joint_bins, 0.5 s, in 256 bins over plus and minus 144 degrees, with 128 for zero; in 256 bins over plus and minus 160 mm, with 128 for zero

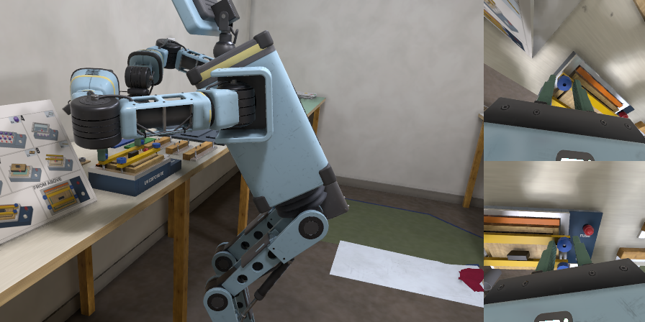R joints 137 17 -103 113 -78 77 92, 403 -22 908, 0 -1 -100, 1 -100 1, 33. L joints 114 41 -78 116 89 -99 -93, 452 164 909, 1 0 -100, 22 -98 0, 33. Torso joints 363. Base. Camera 0 1232 1250, 4 -95 -29, -100 -6 6

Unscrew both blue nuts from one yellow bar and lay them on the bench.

130 128 126 128 129 126 155 46 128 128 128 128 128 128 101 50 128 128 128 128
